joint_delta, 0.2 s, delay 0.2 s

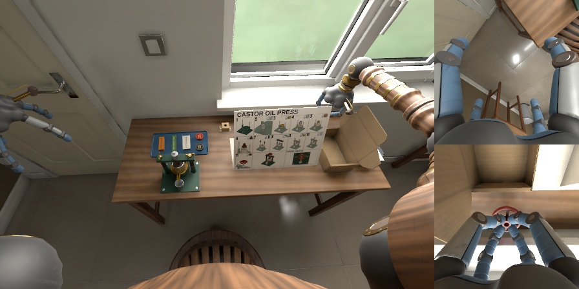R joints 63 73 -93 68 75 -77 -38, 740 -598 110, 6 0 -100, 71 71 4, 15, tips 0 -17 179, 18 0 178, 0 18 179, -18 0 179. L joints -90 -66 109 111 73 -115 103, 500 608 316, 0 0 -100, 0 -100 0, 195, tips 0 110 179, 110 0 179, 0 -110 179, -110 0 179. Torso joints 384. Base. Camera 105 -4 854, 53 -3 -84, -5 -100 0

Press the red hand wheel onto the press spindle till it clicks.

R521560535583540429546485t500515491i480500488m498477486r522501487 L500501499500499501500500 B500500500
